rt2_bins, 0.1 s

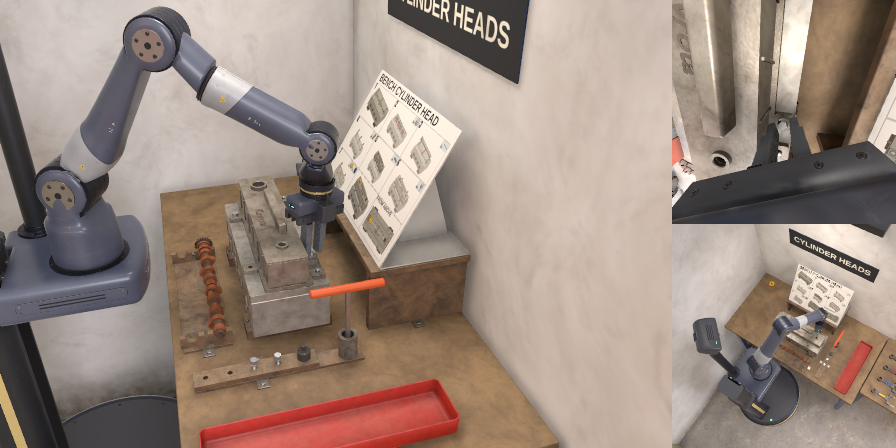R 506 -193 134, -10 0 -100, 92 39 -9, 18. Base. Camera 261 -1239 793, 24 84 -49, 96 -28 -1

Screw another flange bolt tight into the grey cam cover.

0 127 128 126 131 127 167 212 128 128 128
